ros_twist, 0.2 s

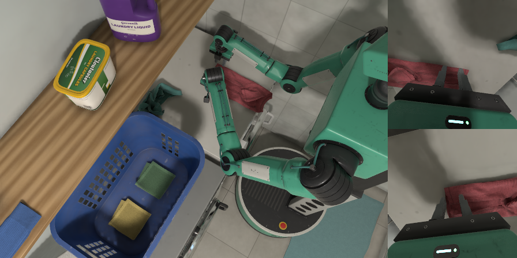R 636 -255 64, 1 -1 -100, -100 3 -1, 33. L 591 -84 82, 10 -19 -98, 99 0 11, 28. Base. Camera 293 577 1403, 19 -31 -93, -87 -49 -2

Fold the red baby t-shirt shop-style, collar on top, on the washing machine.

right_twist: {linear: {x: -0.001, y: -0.001, z: -0.015}, angular: {x: 0.00, y: 0.00, z: 0.00}}
right_gripper: {position: 0.030}
left_twist: {linear: {x: 0.070, y: -0.083, z: -0.014}, angular: {x: 0.00, y: 0.16, z: 0.00}}
left_gripper: {position: 0.025}
cmd_vel: {linear: {x: 0.000, y: 0.000}, angular: {z: 0.00}}
